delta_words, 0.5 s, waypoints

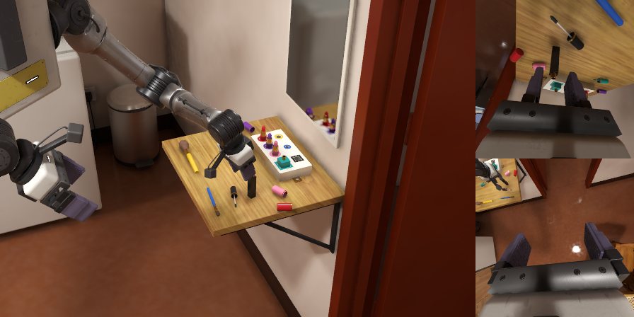R -270 697 866, 62 74 28, 37 4 -93, 94. L 24 1064 1423, 28 94 21, -60 0 80, 39. Base. Camera 2016, 0 58 81, 100 -1 0

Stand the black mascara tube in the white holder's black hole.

R right 0 L right 30 down 55 away 22 ccw 1 close 9 B500500500
